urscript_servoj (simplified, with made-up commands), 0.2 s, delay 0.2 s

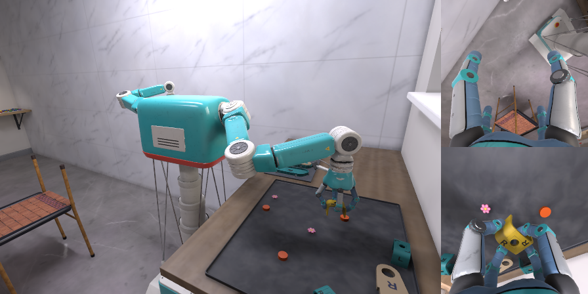R joints -65 33 80 95 75 -104 13, -161 -694 88, 0 -1 -100, 21 -98 1, 46, tips 0 -29 123, 12 0 118, 0 30 123, -12 0 118. L joints 46 89 -25 126 -77 101 -39, 340 377 187, 0 0 -100, 0 -100 0, 126, tips 0 73 123, 73 0 123, 0 -73 123, -73 0 123. Torso joints 406. Base. Camera -852 -707 509, 81 48 -33, 50 -87 -5
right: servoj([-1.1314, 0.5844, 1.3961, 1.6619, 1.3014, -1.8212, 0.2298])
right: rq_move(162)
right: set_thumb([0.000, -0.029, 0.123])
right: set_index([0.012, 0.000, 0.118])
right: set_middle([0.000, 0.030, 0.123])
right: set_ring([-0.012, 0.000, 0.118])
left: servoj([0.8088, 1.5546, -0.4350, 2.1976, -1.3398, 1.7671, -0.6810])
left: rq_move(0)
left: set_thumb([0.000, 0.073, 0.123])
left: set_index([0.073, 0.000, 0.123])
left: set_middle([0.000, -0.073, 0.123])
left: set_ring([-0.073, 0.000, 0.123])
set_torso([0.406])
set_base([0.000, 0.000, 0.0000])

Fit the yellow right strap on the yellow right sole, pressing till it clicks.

right: servoj([-1.0497, 0.6789, 1.3069, 1.9565, 1.3520, -1.8759, 0.3763])
right: rq_move(192)
right: set_thumb([0.000, -0.009, 0.115])
right: set_index([0.007, 0.000, 0.115])
right: set_middle([0.000, 0.003, 0.112])
right: set_ring([-0.007, 0.000, 0.115])
left: servoj([0.8095, 1.5538, -0.4354, 2.1974, -1.3398, 1.7677, -0.6805])
set_base([0.000, 0.000, -0.0002])
